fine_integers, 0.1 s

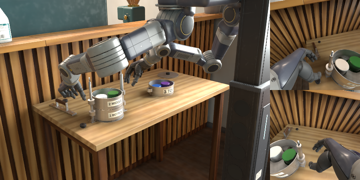R 463 83 139, 10 46 -88, 98 -22 0, 44, tips 15 17 124, 24 77 126, 6 76 125, -10 40 66, -22 39 59. L 480 367 139, 6 -46 -88, -99 -12 0, 44, tips 15 -17 124, 24 -76 125, 6 -77 125, -10 -40 66, -22 -39 59. Base. Camera -537 959 579, 70 -63 -34, -68 -74 -2
46347,8305,13893,-21777,-17377,-5384,4406,1491,1748,12401,2377,7684,12579,642,7624,12501,-985,4041,6604,-2160,3924,5938,47979,36741,13869,20721,-18439,5180,4439,1494,-1709,12424,2351,-7641,12508,611,-7655,12512,-990,-4034,6600,-2165,-3896,5911,0,0,0

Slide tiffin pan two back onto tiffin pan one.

46281,9205,13233,-21780,-17389,-5405,4414,1499,1786,12405,2374,7688,12577,636,7582,12500,-988,4047,6589,-2140,3924,5940,47802,35766,13279,20721,-18447,5203,4451,1501,-1708,12425,2348,-7646,12505,606,-7686,12506,-992,-4039,6614,-2145,-3889,5905,14,1,3
